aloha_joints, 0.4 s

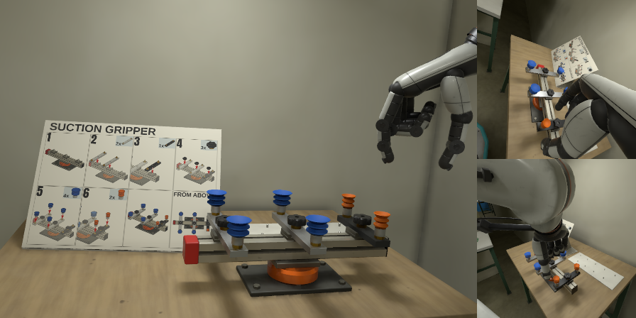R joints 55 -19 126 12 89 -122, 348 -179 273, 0 0 -100, 86 51 0, 44, tips 21 21 176, 21 112 178, 9 62 106, -14 57 94, -30 55 85. Torso joints 535. Base. Camera -34 497 363, 78 -60 -16, -60 -80 6
[0.964, -0.340, 2.195, 0.213, 1.551, -2.138, 0.32, 0.021, 0.021, 0.176, 0.021, 0.112, 0.178, 0.009, 0.062, 0.106, -0.014, 0.057, 0.094, -0.030, 0.055, 0.085, 0.535, 0.000, 0.000, 0.000]

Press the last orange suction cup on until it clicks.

done
